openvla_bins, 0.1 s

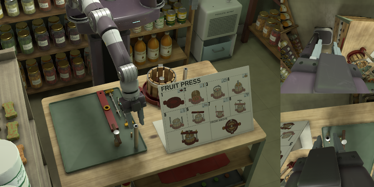R -17 120 1504, 13 88 46, -90 30 -31, 38. L 280 -470 1981, -1 72 69, 20 68 -70, 36. Base. Camera 2173, 1 -72 -69

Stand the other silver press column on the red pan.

128 132 132 128 128 128 104 128 128 128 128 128 128 97 128 128 128
